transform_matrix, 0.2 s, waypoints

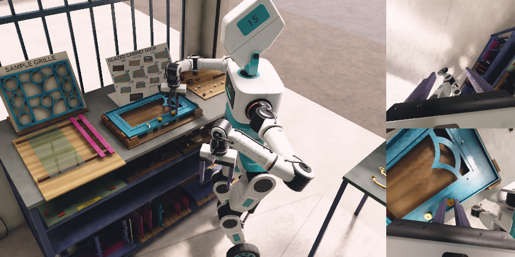R 395 -189 81, 0 0 -100, -99 15 0, 22. L 260 419 169, 0 0 -100, 94 -35 0, 95. Base. Camera 465 1294 1123, -10 -78 -61, -100 9 4
right matrix: -0.145 -0.989 -0.001 0.395 -0.989 0.145 -0.005 -0.189 0.005 0.001 -1.000 0.081; gripper: 0.022
left matrix: 0.349 0.937 -0.001 0.260 0.937 -0.349 0.000 0.419 0.000 -0.001 -1.000 0.169; gripper: 0.095
base: 0.000 0.000 0.000

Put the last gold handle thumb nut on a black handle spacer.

right matrix: -0.139 -0.990 -0.002 0.396 -0.990 0.139 -0.005 -0.189 0.005 0.001 -1.000 0.080; gripper: 0.032
left matrix: 0.349 0.937 -0.001 0.260 0.937 -0.349 0.001 0.419 0.000 -0.001 -1.000 0.169
